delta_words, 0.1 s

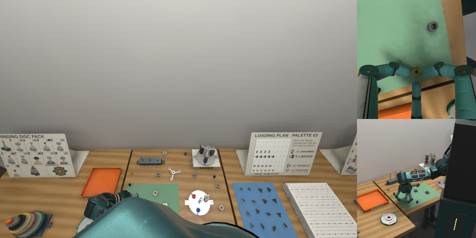R -279 861 160, 1 100 0, -77 0 -63, 29, tips 0 -23 137, 20 12 137, -20 11 137. Base. Head 50 46. Camera 1729, 0 72 69, 100 0 0

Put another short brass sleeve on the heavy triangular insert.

R right 1 down 2 tipaway 0 close 1t500500500i500500500m500500500 B500500500 E500500
